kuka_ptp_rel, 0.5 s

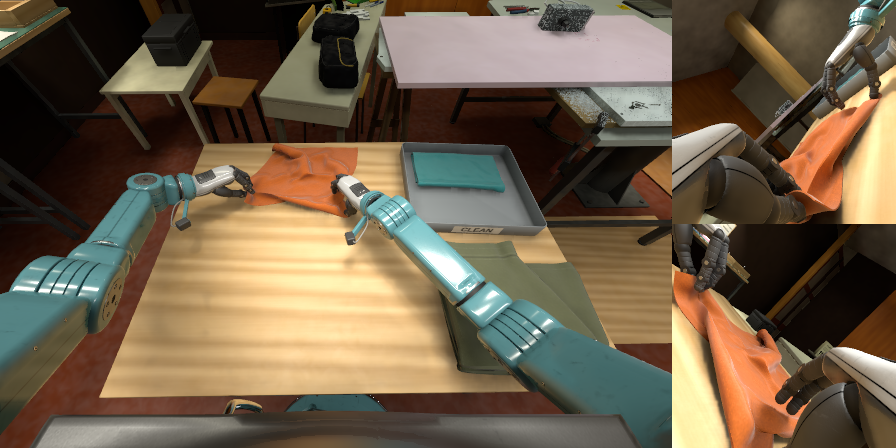R joints 37 8 -40 75 9 -29 16, 622 -16 751, 39 20 -90, 79 42 44, 50, tips 16 14 124, 21 79 125, 4 79 126. L joints 50 22 -15 37 102 -61 -95, 645 238 763, 32 -44 -84, -49 68 -55, 0, tips 15 -39 126, 21 -53 126, 5 -50 127. Torso joints 258. Base. Head 0 55. Camera 160 0 1302, 57 0 -82, 0 -100 0

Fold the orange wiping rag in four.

R: PTP_REL {A1 7.06, A2 0.71, A3 -4.97, A4 -3.38, A5 10.65, A6 -9.44, A7 -3.97}
R: GRIP(40.0)
R: SET_thumb({thumb_x 0.3, thumb_y 12.5, thumb_z -1.1})
R: SET_index({index_x -0.5, index_y -5.7, index_z -0.5})
R: SET_middle({middle_x 0.1, middle_y -5.2, middle_z -0.6})
L: PTP_REL {A1 0.02, A2 0.00, A3 0.01, A4 -0.06, A5 0.02, A6 -0.02, A7 -0.04}
